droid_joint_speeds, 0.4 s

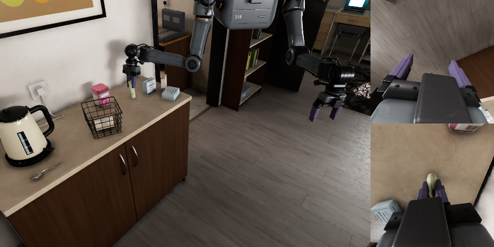R joints 11 5 109 101 -11 -99 -65, 7 -668 81, 15 -11 -98, -56 -83 1, 21. L joints 37 -4 -6 68 1 -105 6, 622 172 171, 0 0 -100, 0 -100 0, 94. Torso joints 646. Base. Camera 1379 -613 776, -79 16 -59, 19 98 2

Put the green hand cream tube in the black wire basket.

[0.12, -0.02, -0.11, 0.29, -0.03, -0.01, 0.00, 0.84, 0.00, 0.00, 0.00, 0.00, 0.00, 0.00, 0.00, 0.00, 0.000, 0.000, 0.000, 0.000]
